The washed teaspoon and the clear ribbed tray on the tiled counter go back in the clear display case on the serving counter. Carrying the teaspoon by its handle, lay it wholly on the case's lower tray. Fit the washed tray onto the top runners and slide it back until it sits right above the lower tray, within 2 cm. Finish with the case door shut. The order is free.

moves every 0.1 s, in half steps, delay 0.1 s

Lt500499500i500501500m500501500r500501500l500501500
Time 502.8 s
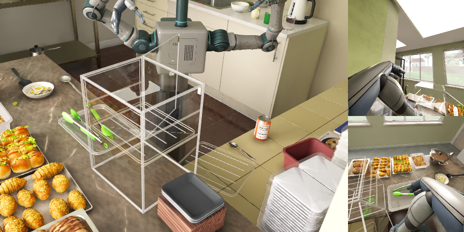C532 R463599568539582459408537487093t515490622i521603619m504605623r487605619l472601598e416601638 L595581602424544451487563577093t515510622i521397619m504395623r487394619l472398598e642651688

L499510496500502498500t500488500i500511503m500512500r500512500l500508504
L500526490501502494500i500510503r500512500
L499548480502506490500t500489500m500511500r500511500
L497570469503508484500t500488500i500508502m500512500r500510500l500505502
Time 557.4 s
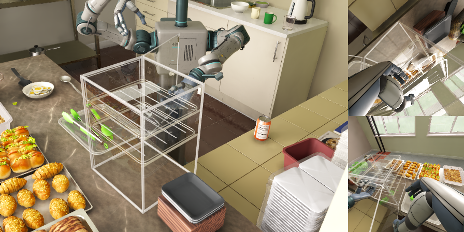C532 R469600569561575473436526428072t515504622i521594622m504588623r488591620l472589604e405620634 L507638495427479435516402513036t515476622i521424623m504427623r487428619l472425607e586615608

R510510500486462500500t500503500i500495501m500495500r500496500 L581498549500496500500m500501500e586472543
R510514500486460500500t500503500i500495501m500495500r500496500l500501500 L600498534500490498500e582482545
R511518498486460500500t500503500i500495501m500495500r500496500 L608496511500488498500e566490540
R509522497486462500500t500503500i500495500m500495500r500496500l500500501 L611496493500484500500
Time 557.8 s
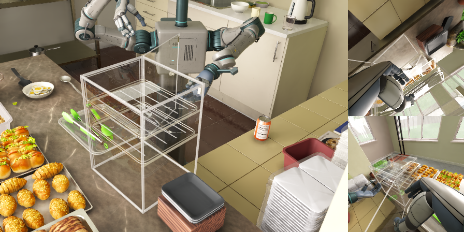C532 R472602569567572485461517410062t515508622i521588623m504582623r488586620l472587605e402628636 L527637504431479431515402514034t515477622i521428623m504428623r487428619l472425607e604611618

R509528495487462502500t500503500m500495500r500496500l500497501 L611496483500482500500
R513534494487462502500t500504500i500498500m500495500r500496500l500496501 L613496481500482500500
R524544492488464500500t500504500i500496500m500495500r500495500l500495501 L611496481500482500500
R533556485488468500500t500504500i500495500m500495500r500495500 L611494481500480500500
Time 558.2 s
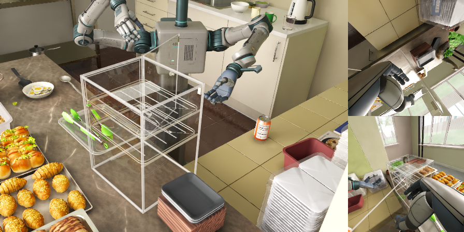C532 R475609569569572497489507401052t515512622i521583623m504576623r488581620l472584606e399635638 L552636500440479423514402516034t515477622i521428623m504428623r487428619l472425607e611611623

R538558482492478499500t500503500i500497500m500495500r500495500l500499500 L605494482500480500500
R536552482496490499500t500503500i500496500m500495500r500495500l500498501 L592496484500484500500e520508512
R529538485t500503500i500496500m500495500r500494500l500487502 L569498488500488500500e515510507
R520526489500498500500t500504500i500496500m500495500r500494500l500489502 L548498492500490500500e508506503
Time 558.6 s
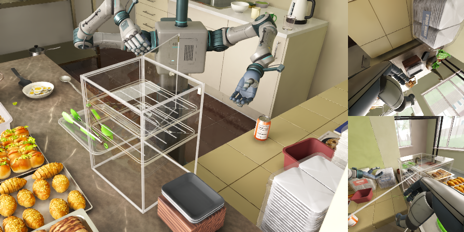C532 R483621565569572503503502400042t515516622i521578623m504569623r488574620l472580607e399638638 L574635496451479416511402518034t515477622i521428623m504428623r487428619l472425607e616612626

R509512495t500504500i500494500m500495500r500494500l501495500 L523498496e504502503
R502504500t500505500i500494500m500495500r500494500l501499500 Le500498500
Rt500505500i500493500m500495500r500494500
Rt500506500i500494500m500495500r500494500l500499500
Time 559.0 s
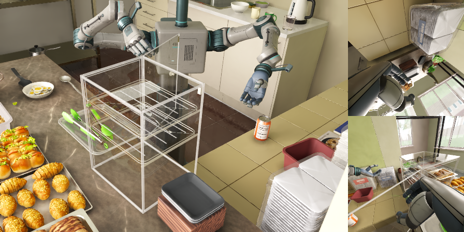C532 R485623565569572504504502400032t515520622i521572623m504564623r488567620l473571608e399638638 L579635496453479414511402518034t515477622i521428623m504428623r487428619l472425607e616612626

Rt500506500i500494500m500495500r500494500
Rt499506500i500494500m500495500r500494500
Rt499506500i500494499m500495500r500494500l500498500
Rt500506500i500494499m500495500r500494500
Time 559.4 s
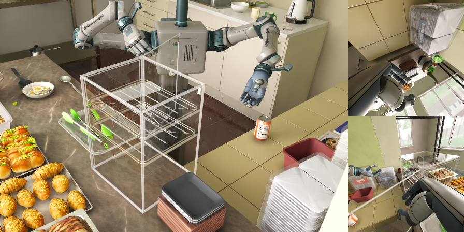C532 R485623565569572504503502400018t515527622i521564623m504557623r488560620l473570608e399638638 L578635496453479414511402518034t515477622i521428623m504428623r487428619l472425607e616612626

Rt500506500m500495500r500494500
Rt500506500m500497500l500499500
Rt500506500i500496499l500499500
Rt500506500i500496499
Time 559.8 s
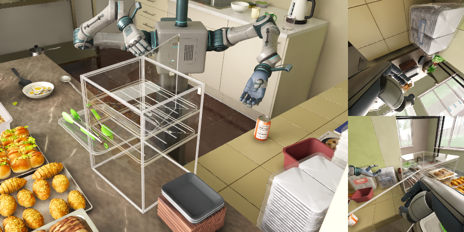C532 R485623565569572504503502400005t515535622i521559622m504551623r488552620l473568608e399638638 L578635496453479414511402518034t515477622i521428623m504428623r487428619l472425607e616612626

R507500497500502500500t500506500i500496499l500504500
R520500489t500506500
R536500482500506500500t500502499i500501500l500504500
R548502478500516500500t501510495i500496498m500497498l500503500
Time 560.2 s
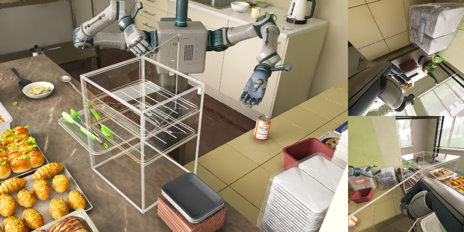C532 R488623563569572503502502400000t515542623i521554621m504551623r488552620l473572608e400635635 L578635496453479414511402518034t515477622i521428623m504428623r487428619l472425607e616612626

R557504475498526498500t503524487i499488495m500493496
R561504474496538497500t504530483i499484494m501491496l500501500
R560504472496546497500t503519490i499489496m501495497
R558506468496548497500t502509496i500494498m500498499l500501500
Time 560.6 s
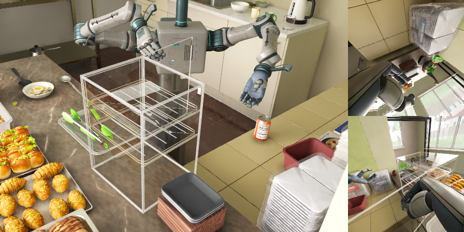C532 R499624558569571489483501401000t515547620i520554621m504550622r488552620l472574608e404629630 L578635496453479414511402518034t515477622i521428623m504428623r487428619l472425607e616612626

R557506463496548497500t500499500i501499500m499500500
R554504457496550497500i501500500m499500500
R552504448494550497500t500500499l500501500
R548504443494550497500
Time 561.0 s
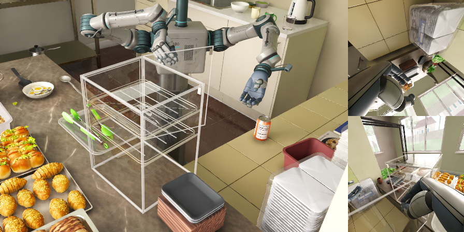C532 R512625547560570460445499416000t515544621i521555621m504550623r488552620l472574608e421610616 L578635496453479414511402518034t515477622i521428623m504428623r487428619l472425607e616612626

R544504437494550499500
R539506430494548499500
R531506424494548499500
R524506419494548501500
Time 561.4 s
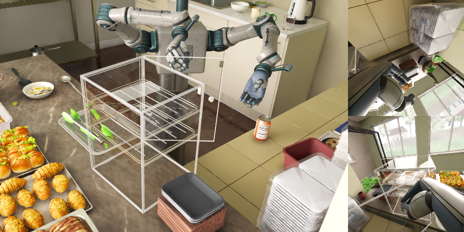C532 R521626531541567439419497442000t515544620i521555621m504550622r488552620l472575608e445599607 L578635496454479414511402518034t515477622i521428623m504428623r487428619l472425607e616612626

R517504416494548501500t500502500
R510504417494544501500i500499500
R503504423491538503500
R496504432491534503500i500498499
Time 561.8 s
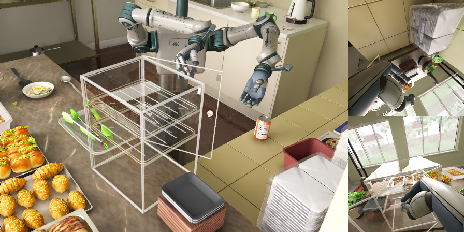C532 R523627515520565427405495470000t515544621i521555621m504550622r488552620l472575608e465599603 L578635496454479414511402518034t515477622i521428623m504428623r487428619l472425607e616612626

R494502444493528503500
R492502454493522503500t501503499i499498499
R492502466493516503500
R492502474493512503500
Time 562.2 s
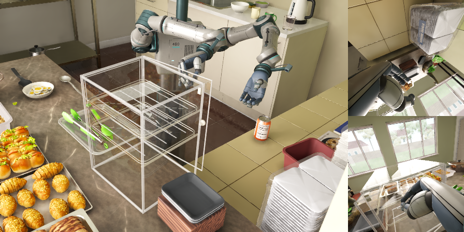C532 R521628502501562421401492492000t515544621i521555621m504550622r488552620l472575608e482605599 L578635496453479414511402518034t515477622i521428623m504428623r487428619l472425607e616612626

R495500485495508503500
hold
hold
hold
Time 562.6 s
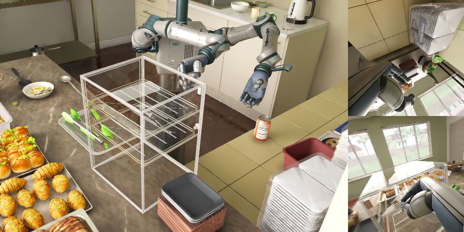C532 R520628498495559420401489499000t515545621i521555621m504551623r488552620l472575608e488609598 L578635496453479414511402518034t515477622i521428623m504428623r487428619l472425607e616612626

R510496510t501500500i500499500m500501500r500502500
R523494522t500489502i500509502m500512502r499514502l500503500
R539490535t500476502i500518503m499522502r499524501l500506499
R547486545t500473501i500523502m501526500r500524499l500506499
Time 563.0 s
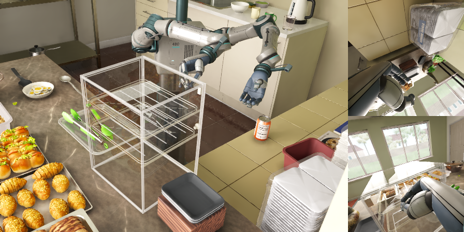C532 R522627500495559419401489498000t515542622i521557622m503554623r488556620l472576608e489608599 L578635495453479414511402518034t515477622i521428623m504428623r487428619l472425607e616612626

R550486549t500481499i500516500
R547486547
R536488537m500503499
R526492525r500501500
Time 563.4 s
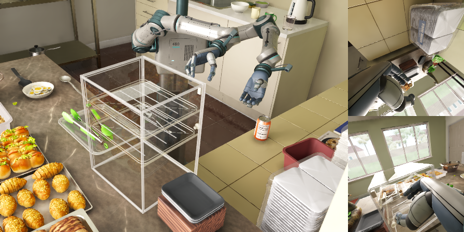C532 R533624510495559419401489498048t515516622i521579623m504579623r487580620l472581606e494605604 L578635496453479414511402518034t515477622i521428623m504428623r487428619l472425607e616612626

R512498510
hold
R498500500
hold
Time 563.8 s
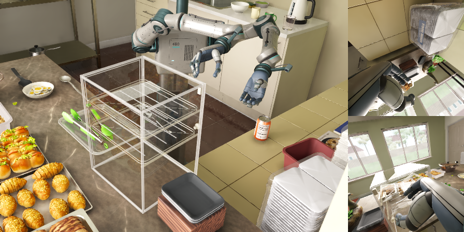C532 R536623514495559420401489498050t515515622i521580623m504580623r487580620l472582606e497604606 L578635496453479414511402518034t515477622i521428623m504428623r487428619l472425607e616612626

hold
hold
hold
hold
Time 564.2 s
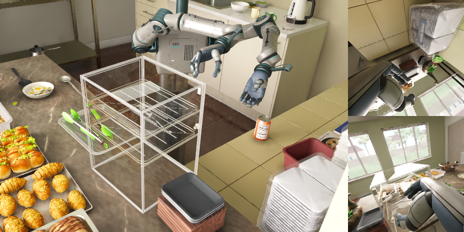C532 R536623514495559420401489498050t515515622i521580623m504580623r487580620l472582606e497604606 L578635496453479414511402518034t515477622i521428623m504428623r487428619l472425607e616612626

hold
hold
hold
hold
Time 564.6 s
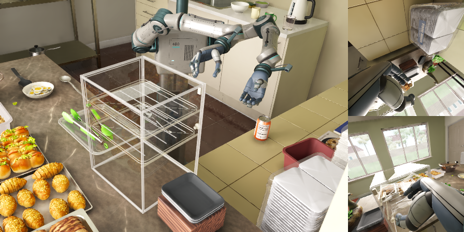C532 R536623514495559420401489498050t515515622i521580623m504580623r487580620l472582606e497604606 L578635496453479414511402518034t515477622i521428623m504428623r487428619l472425607e616612626

done
